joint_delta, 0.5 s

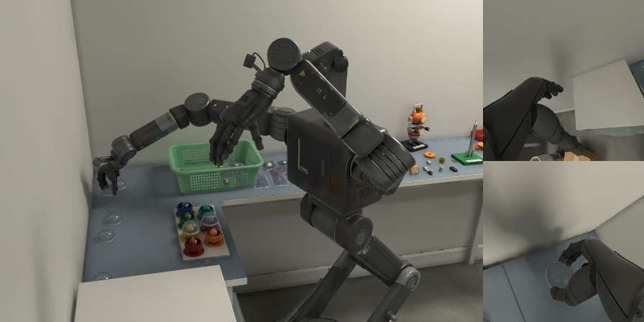R joints 99 60 -121 59 -113 62 -92, 530 -638 58, 0 0 -100, 25 -97 0, 47, tips 15 16 124, 24 77 125, 6 78 125, -10 40 61, -21 39 56. L joints 128 37 -73 82 86 -105 44, 484 197 516, 0 0 -100, -100 0 0, 96, tips 15 12 123, 21 -106 124, 4 -106 125, -13 -107 122, -28 -104 102. Torso joints 273. Base. Camera 1013 1034 952, -49 -76 -42, -84 54 0

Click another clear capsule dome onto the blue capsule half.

R615622502818408676626485t503535490i498481496m500482495r500500497l500500497 L500499500499500501499500 B500500500
